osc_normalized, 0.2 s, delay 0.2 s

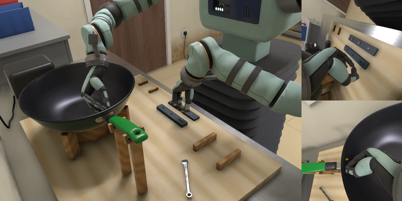R 574 -20 1017, 1 89 -46, 76 -31 -57, 0, tips 12 35 104, 18 42 105, 3 44 105. L 365 39 919, 34 18 -92, 19 95 26, 0, tips 15 -29 90, 16 -45 92, 5 -37 57. Base. Camera 831 484 1397, -52 -65 -56, -75 66 -7

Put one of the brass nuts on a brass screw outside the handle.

[0.000, 0.000, 0.000, 0.000, 0.000, 0.000, 1.00, 0.000, 0.000, 0.000, 0.000, 0.000, 0.000, 0.000, 0.000, 0.000, 0.057, -0.006, 0.027, 0.050, -0.222, -0.049, 1.00, 0.000, 0.000, 0.000, 0.000, 0.000, 0.000, 0.000, 0.000, 0.000, 0.000, 0.000, 0.000]
